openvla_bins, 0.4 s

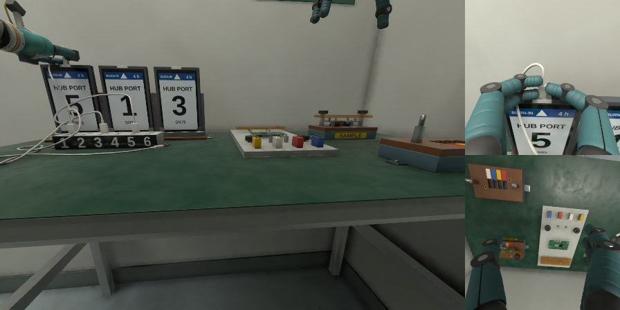R 231 -267 333, 0 97 26, -97 6 -23, 126, tips 0 -75 146, 12 74 147, -12 74 147. L -494 -288 518, -10 -24 97, 99 0 10, 5, tips 0 12 129, 12 -8 130, -12 -12 131. Base. Camera 102, 0 -97 -26

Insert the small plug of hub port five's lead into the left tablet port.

128 128 128 128 128 128 255 128 128 128 128 128 128 128 128 128 128 128 127 128 128 128 46 128 138 132 128 118 131 128 118 131 128 128 128
